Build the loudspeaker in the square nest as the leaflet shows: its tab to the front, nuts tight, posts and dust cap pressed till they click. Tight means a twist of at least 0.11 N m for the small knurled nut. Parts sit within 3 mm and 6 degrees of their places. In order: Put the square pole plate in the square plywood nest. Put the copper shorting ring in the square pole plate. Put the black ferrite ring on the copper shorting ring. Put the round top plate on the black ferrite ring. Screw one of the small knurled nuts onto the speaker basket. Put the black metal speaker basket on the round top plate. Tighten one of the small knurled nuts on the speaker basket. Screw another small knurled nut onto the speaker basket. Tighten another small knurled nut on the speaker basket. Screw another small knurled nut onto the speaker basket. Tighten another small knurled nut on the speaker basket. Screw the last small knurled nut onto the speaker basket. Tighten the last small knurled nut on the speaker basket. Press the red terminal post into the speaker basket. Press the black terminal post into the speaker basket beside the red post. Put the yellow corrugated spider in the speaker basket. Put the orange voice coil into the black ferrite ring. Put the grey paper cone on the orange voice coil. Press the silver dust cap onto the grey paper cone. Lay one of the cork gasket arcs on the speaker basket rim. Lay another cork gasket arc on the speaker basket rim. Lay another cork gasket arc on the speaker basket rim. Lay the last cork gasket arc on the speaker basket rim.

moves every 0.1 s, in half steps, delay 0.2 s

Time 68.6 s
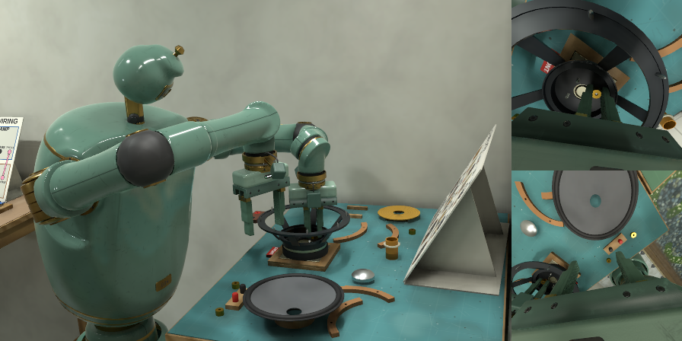C516 R498618552500600499420500439068e452562496 L528643605500600500598500480016e528600677

L502500499499568498500
L502500499500526500500
hold
hold
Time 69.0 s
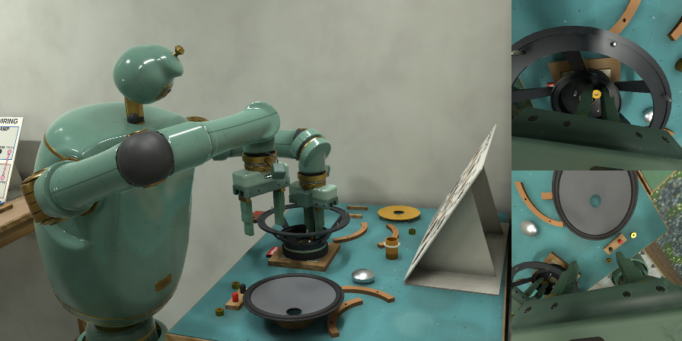C516 R498618552500600499420500439068e452562496 L528643604500600499576499435016e528603676

L500502500500498500515
L500502500500498500503
L500498500
L497486499500494500500
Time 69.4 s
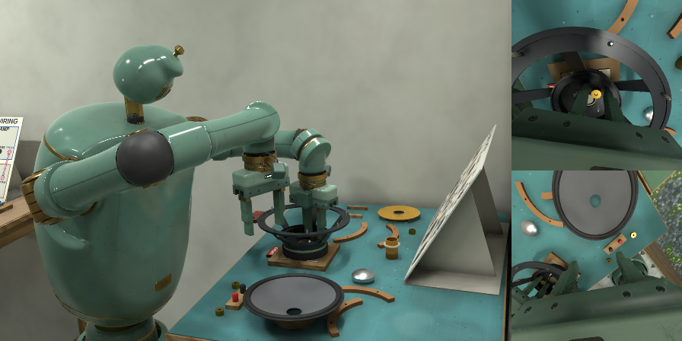C516 R498618552500600499420500439068e452562496 L528643604500600499576499435018e528603676

L497476499500482500500
L497480499500442500500
L497490499500404500500
L498498501500384500500
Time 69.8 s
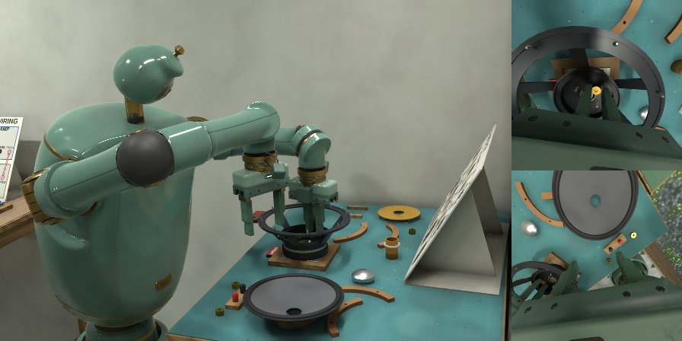C516 R498618552500600499420500439068e452562496 L528640604500600499587499450019e528599676

L498500501500380500500
L497502499500380500500
L497502499500380500500
L497500499500380500500
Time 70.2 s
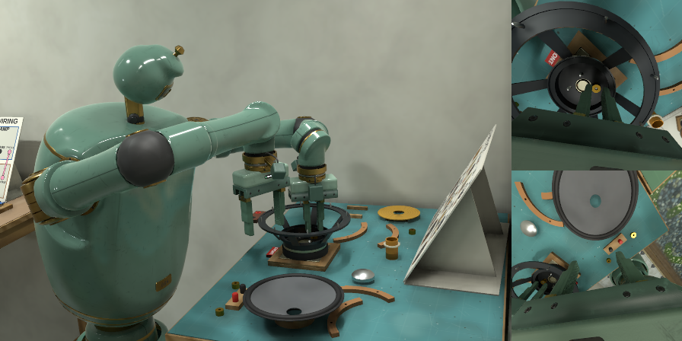C516 R498618552500600499420500439068e452562496 L528639604500600499590500543019e529594677

L497500499500382500500
L497500499500378500500
L497502499500380500500
L499502498500380500500
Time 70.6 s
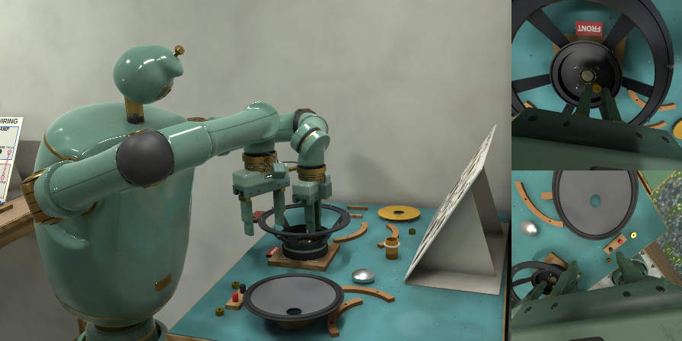C516 R498618552500600499420500439068e452562496 L527639604500600499525501597019e529588677

L499500498500380500500
L500500500500378500500
L500500500500380500500
L500502500500380500500
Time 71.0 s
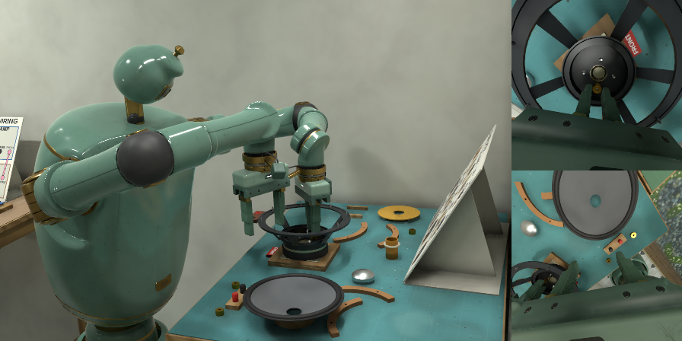C516 R498618552500600499420500439068e452562496 L527639604501600499441501581019e528584677

L499502498501380502505
L500502500501382502500
L500500500500382500500
L500500500500380500500
